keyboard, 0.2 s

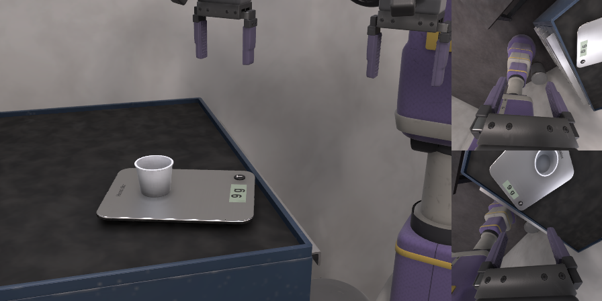R -2 186 844, 0 100 0, -86 0 51, 68. L 219 177 700, 0 100 0, -86 0 51, 68. Camera 401, 0 37 93, 100 0 0

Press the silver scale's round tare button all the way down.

R> x40
